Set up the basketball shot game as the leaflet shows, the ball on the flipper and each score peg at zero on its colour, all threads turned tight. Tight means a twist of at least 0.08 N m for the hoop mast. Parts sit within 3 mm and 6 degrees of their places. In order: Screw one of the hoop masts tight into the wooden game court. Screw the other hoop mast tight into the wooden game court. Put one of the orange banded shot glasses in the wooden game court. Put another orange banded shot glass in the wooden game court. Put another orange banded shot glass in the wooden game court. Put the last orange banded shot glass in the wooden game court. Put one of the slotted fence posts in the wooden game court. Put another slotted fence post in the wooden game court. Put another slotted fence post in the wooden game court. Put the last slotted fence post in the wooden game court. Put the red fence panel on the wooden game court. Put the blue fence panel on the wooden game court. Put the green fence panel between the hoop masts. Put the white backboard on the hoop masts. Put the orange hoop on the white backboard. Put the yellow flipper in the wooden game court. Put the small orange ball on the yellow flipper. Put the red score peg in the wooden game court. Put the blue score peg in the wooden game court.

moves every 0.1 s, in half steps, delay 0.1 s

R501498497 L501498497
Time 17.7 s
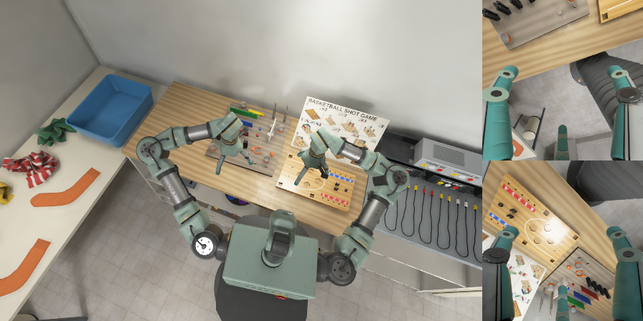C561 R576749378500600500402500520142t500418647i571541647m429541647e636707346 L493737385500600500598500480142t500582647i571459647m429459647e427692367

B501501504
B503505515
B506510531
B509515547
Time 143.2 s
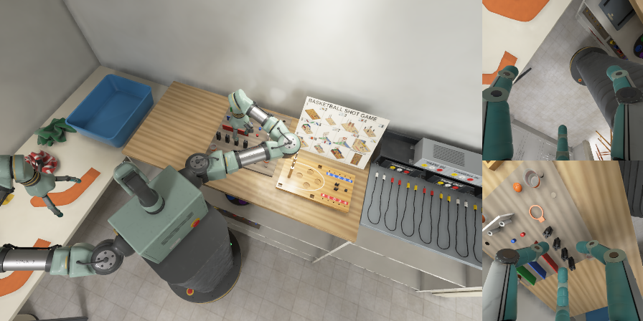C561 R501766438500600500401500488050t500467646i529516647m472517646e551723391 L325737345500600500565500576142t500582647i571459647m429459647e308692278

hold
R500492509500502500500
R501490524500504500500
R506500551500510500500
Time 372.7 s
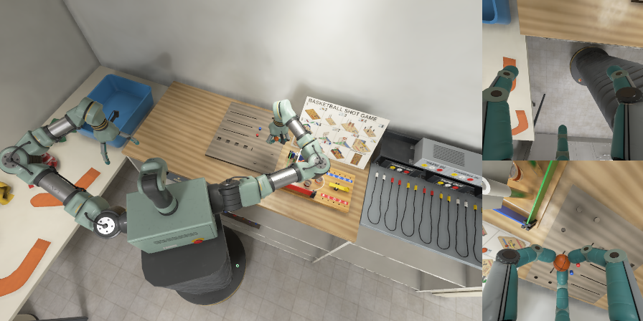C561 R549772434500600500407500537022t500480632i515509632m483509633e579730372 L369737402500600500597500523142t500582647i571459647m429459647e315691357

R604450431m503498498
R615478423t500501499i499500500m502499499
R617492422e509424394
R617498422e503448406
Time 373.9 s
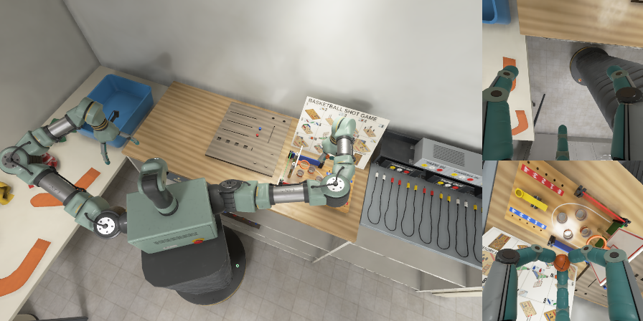C561 R606763399500600500407500537022t500480632i516509632m483509633e582702333 L369737401500600500597500523142t500582647i571459647m429459647e315691357

R619504425e503510505
R614518425
R607540432m503498499
R585572443i497499498m503497498
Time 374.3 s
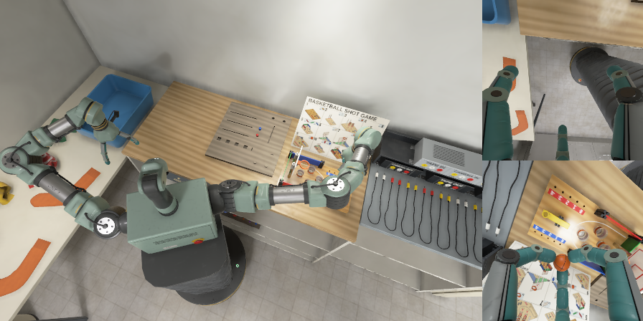C561 R629765386500600500407500537022t500480632i516509632m483509633e583705334 L369737401500600500597500523142t500582647i571459647m429459647e315691357

R560600460t500502499
R531622477
R512632489
R501626497
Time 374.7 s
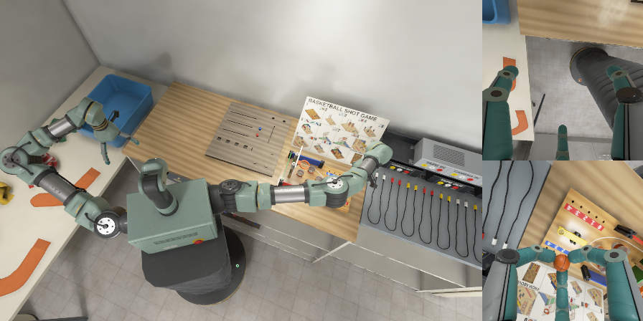C561 R639783380500600500407500537022t500480632i515509632m483509632e585715337 L369737401500600500597500523142t500582647i571459647m429459647e315691357

R499614498i498499499e506558520
R497586499e503550514
R498558496e502534512
R498532496
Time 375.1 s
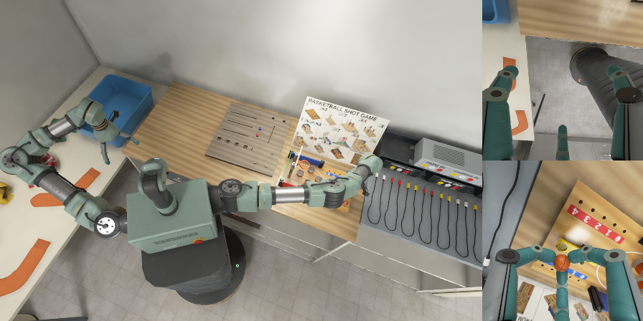C561 R640802380500600500407500537022t500480632i515508632m483509632e585723339 L369737402500600500597500523142t500582647i571459647m429459647e315691357

R498514496t500501500i499500500m503499499
hold
hold
Rm502498498
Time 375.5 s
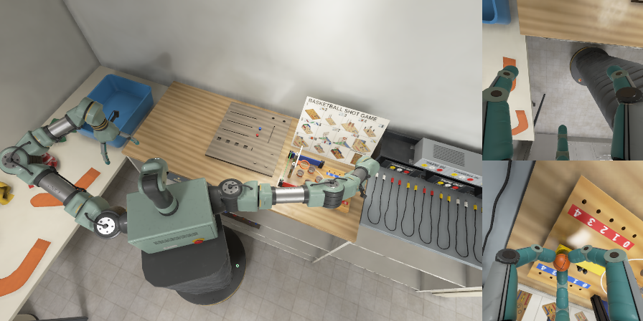C561 R640805380500600500407500537022t500480632i516509632m483509633e585724340 L369737401500600500597500523142t500582647i571459647m429459647e315691357

hold
hold
R498498496
R497502495
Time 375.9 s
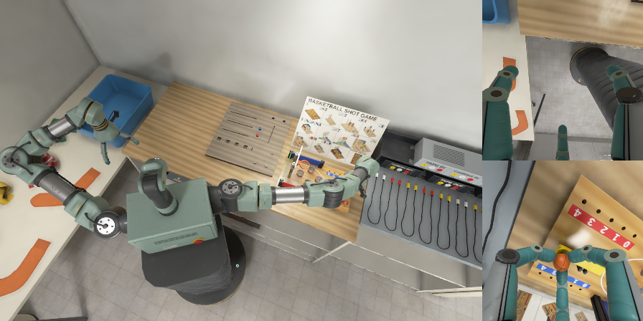C561 R640805380500600500407500537022t500480632i516509632m483509632e585724340 L369737401500600500597500523142t500582647i571459647m429459647e315691357

R497506495
R496508497
R497506499
hold
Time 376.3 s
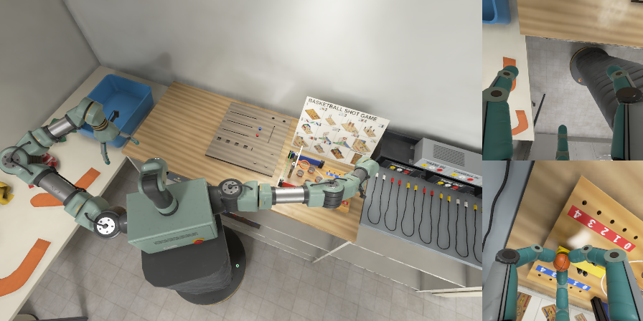C561 R639806379500600500407500537022t500480632i516509632m483509632e585724340 L369737401500600500597500523142t500582647i571459647m429459647e315691357

hold
hold
Rm501500500
Rt500500501i499500500m501500500
R498498496t500498500i501501500m499501500
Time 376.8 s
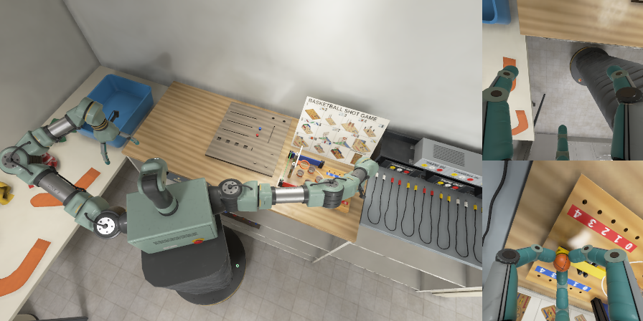C561 R639807379500600500407500537022t500480632i516509632m484509632e585725340 L369737401500600500597500523142t500582647i571459647m429459647e315691357

Rt500497500i503502500m497501500
Rt500495500i504502500m496502500
Rt500497500
Ri503502500m497502500
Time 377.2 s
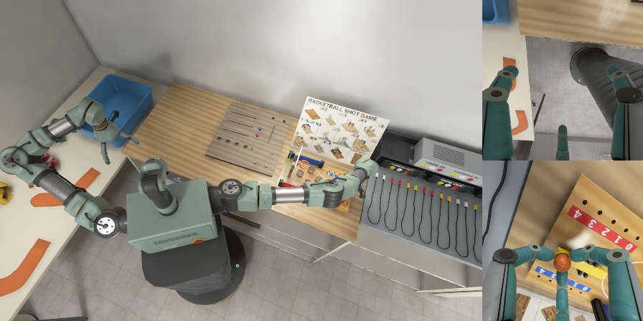C561 R639807379500600500407500537030t500475633i519511632m480510632e585725340 L369737401500600500597500523142t500582647i571459647m429459647e315691357

Rm498502501
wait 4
R499488498
R499470498
R499444498
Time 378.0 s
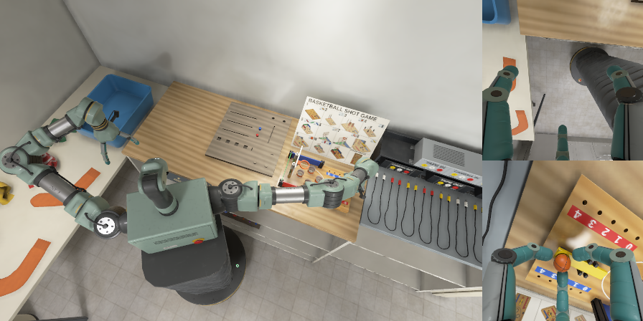C561 R639806379500600500407500537033t500475633i521512632m479512633e585724340 L369737401500600500597500523142t500582647i571459647m429459647e315691357

R498416496
R489400510
R473398534
R452420565
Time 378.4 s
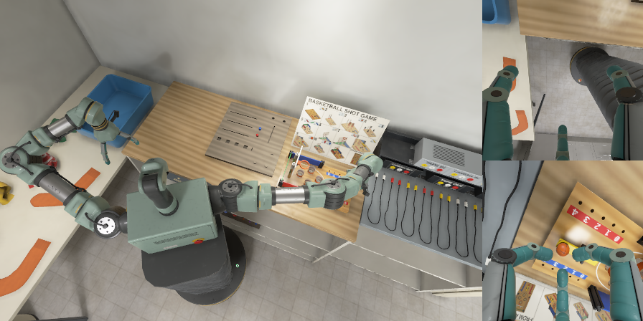C561 R639795380500600500407500537033t500475633i521512632m479512633e585719337 L369737401500600500597500523142t500582647i571459647m429459647e315691357

R437452591e500490527
R426482606
R424498614501498502500
R423502612
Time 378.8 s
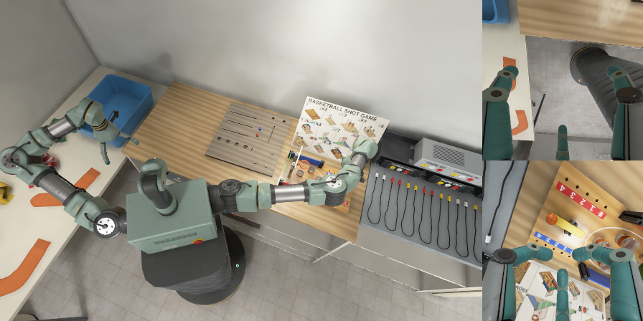C561 R630785393501600500407501537033t500475633i521512632m479512633e585715340 L369737401500600500597500523142t500582647i571459647m429459647e315691357

R423502612
R419500609
R415500607
R412502604
